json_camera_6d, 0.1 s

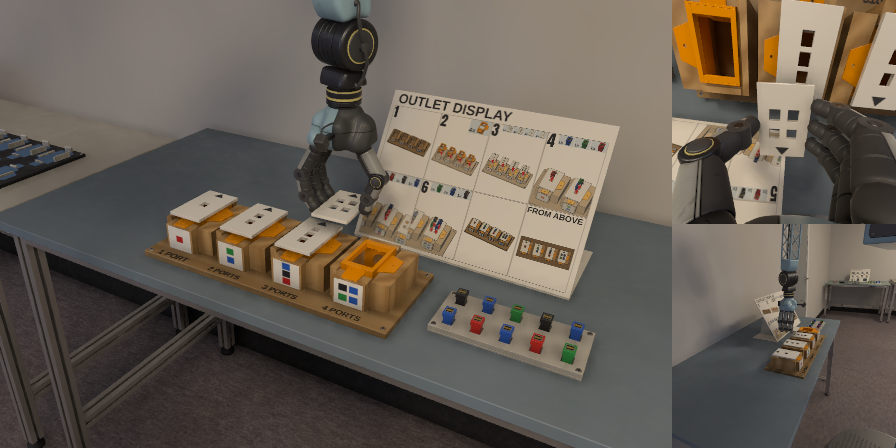R 13 -45 1100, 0 89 46, -89 -21 40, 65, tips 0 -45 176, 30 43 178, 0 43 178, -30 43 178. Camera 577, 1 -89 -46
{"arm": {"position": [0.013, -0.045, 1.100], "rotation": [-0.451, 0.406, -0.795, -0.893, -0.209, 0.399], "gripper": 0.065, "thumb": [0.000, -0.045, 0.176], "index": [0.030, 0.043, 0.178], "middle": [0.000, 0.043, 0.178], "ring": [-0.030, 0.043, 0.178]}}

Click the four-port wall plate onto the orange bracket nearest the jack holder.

{"arm": {"position": [0.033, -0.019, 1.049], "rotation": [-0.474, 0.394, -0.787, -0.881, -0.224, 0.418], "gripper": 0.050, "thumb": [0.000, -0.031, 0.173], "index": [0.030, 0.035, 0.177], "middle": [0.000, 0.035, 0.177], "ring": [-0.030, 0.035, 0.177]}}
